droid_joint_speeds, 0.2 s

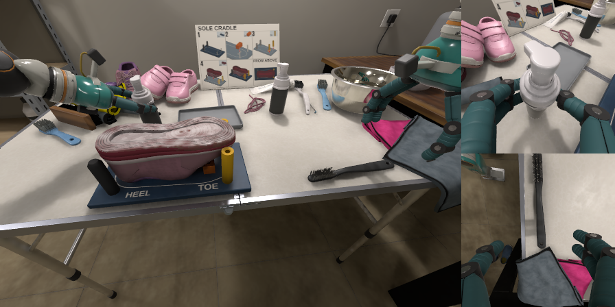R joints 89 85 -94 111 -92 62 -140, 428 -345 108, 0 -1 -100, 99 12 0, 101, tips 0 -60 146, 12 58 147, -12 58 147. L joints 41 35 -16 81 -110 47 -128, 633 165 85, 58 -61 -54, -73 -69 0, 32, tips 0 25 145, 12 -22 146, -12 -25 146. Torso joints 446. Base. Head -6 41. Camera 189 -9 294, 75 -8 -66, -10 -99 0

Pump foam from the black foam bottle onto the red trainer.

[0.00, 0.00, 0.00, 0.00, 0.00, 0.00, 0.00, 0.32, 0.000, 0.013, 0.000, 0.000, -0.038, -0.001, 0.000, -0.034, -0.001, 0.00, 0.00, 0.00, 0.01, 0.00, 0.00, 0.01, 0.62, 0.000, 0.052, 0.002, 0.000, -0.058, 0.002, 0.000, -0.052, 0.002, 0.000, 0.000, 0.000, 0.00, 0.00, 0.00]
